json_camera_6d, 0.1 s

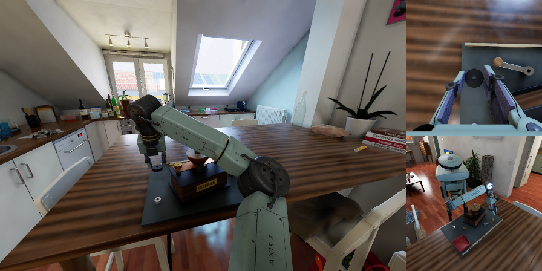R -186 114 542, -9 76 64, 96 -10 25, 38. Base. Head 13 19. Camera 352, 0 -95 -33
{"arm": {"position": [-0.186, 0.114, 0.542], "rotation": [-0.256, -0.643, 0.722, 0.962, -0.098, 0.253], "gripper": 0.038}, "base": [0.000, 0.000, 0.000], "head": [0.226, 0.331]}

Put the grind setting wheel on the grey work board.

{"arm": {"position": [-0.186, 0.140, 0.550], "rotation": [-0.257, -0.642, 0.723, 0.962, -0.098, 0.255], "gripper": 0.029}, "base": [0.000, 0.000, 0.000], "head": [0.225, 0.331]}
